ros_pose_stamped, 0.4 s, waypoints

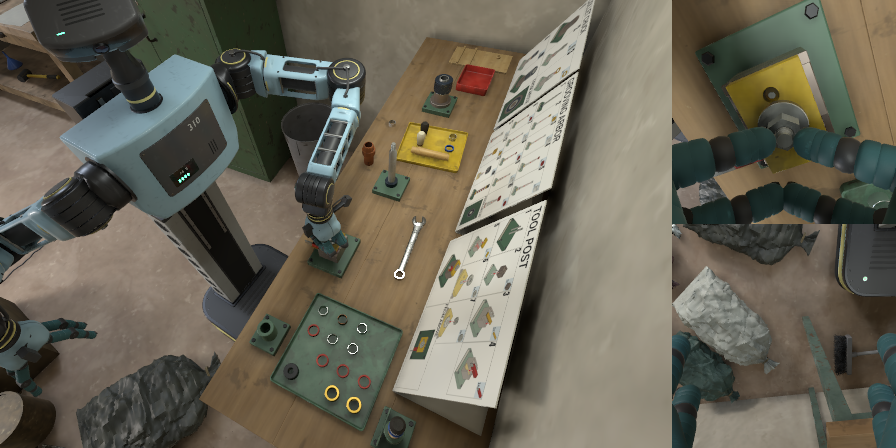R 123 -482 1017, 0 0 -100, 0 100 0, 112, tips 19 -66 131, 19 66 131, -19 66 131, -19 -66 131. L 420 58 934, 0 0 -100, 96 -29 0, 8, tips 19 12 108, 19 -12 108, -19 -6 108, -19 5 108. Base. Camera 763 -299 1741, -36 43 -83, 84 54 -9
right_pose: {position: {x: 0.1226, y: -0.4824, z: 1.0168}, orientation: {x: 0.000, y: -1.000, z: -0.001, w: 0.001}}
right_gripper: {position: 0.1117}
right_thumb: {thumb_x: 0.0186, thumb_y: -0.0660, thumb_z: 0.1311}
right_index: {index_x: 0.0186, index_y: 0.0659, index_z: 0.1311}
right_middle: {middle_x: -0.0186, middle_y: 0.0659, middle_z: 0.1311}
right_ring: {ring_x: -0.0186, ring_y: -0.0659, ring_z: 0.1311}
left_pose: {position: {x: 0.4196, y: 0.0578, z: 0.9336}, orientation: {x: -0.803, y: -0.596, z: -0.001, w: 0.002}}
left_gripper: {position: 0.0082}
left_thumb: {thumb_x: 0.0186, thumb_y: 0.0124, thumb_z: 0.1076}
left_index: {index_x: 0.0186, index_y: -0.0120, index_z: 0.1077}
left_middle: {middle_x: -0.0186, middle_y: -0.0059, middle_z: 0.1078}
left_ring: {ring_x: -0.0186, ring_y: 0.0054, ring_z: 0.1080}
base: {forward: 0.0000, left: 0.0000, turn_left: 0.000}

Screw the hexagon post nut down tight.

right_pose: {position: {x: 0.1228, y: -0.4821, z: 1.0169}, orientation: {x: 0.000, y: -1.000, z: 0.000, w: 0.001}}
right_thumb: {thumb_x: 0.0186, thumb_y: -0.0658, thumb_z: 0.1312}
right_index: {index_x: 0.0186, index_y: 0.0657, index_z: 0.1312}
right_middle: {middle_x: -0.0186, middle_y: 0.0657, middle_z: 0.1312}
right_ring: {ring_x: -0.0186, ring_y: -0.0657, ring_z: 0.1312}
left_pose: {position: {x: 0.4066, y: 0.0724, z: 0.9322}, orientation: {x: -0.994, y: -0.106, z: 0.000, w: 0.000}}
left_gripper: {position: 0.0000}
left_thumb: {thumb_x: 0.0186, thumb_y: 0.0069, thumb_z: 0.1041}
left_index: {index_x: 0.0186, index_y: -0.0026, index_z: 0.1022}
left_middle: {middle_x: -0.0186, middle_y: 0.0027, middle_z: 0.1012}
left_ring: {ring_x: -0.0186, ring_y: -0.0037, ring_z: 0.1014}
base: {forward: -0.0001, left: -0.0002, turn_left: 0.000}
